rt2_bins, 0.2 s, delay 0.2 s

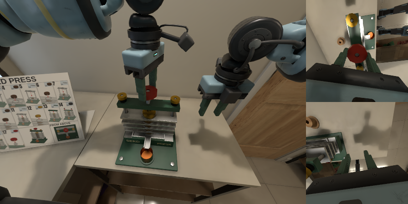R 445 -159 200, 0 0 -100, 9 -100 0, 41. L 446 45 271, 0 -1 -100, -93 37 0, 53. Base. Head 5 42. Camera 199 7 451, 74 7 -67, 9 -100 0

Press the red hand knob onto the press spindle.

0 128 128 128 128 128 128 160 128 128 128 128 128 128 162 128 128 128 128 128
